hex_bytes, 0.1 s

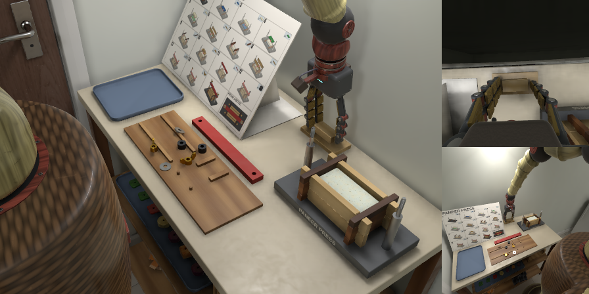R 250 693 871, 12 99 8, 54 0 -84, 71. Camera 732, 0 66 75, 100 0 0

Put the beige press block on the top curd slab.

8008008007FD7F98009BE
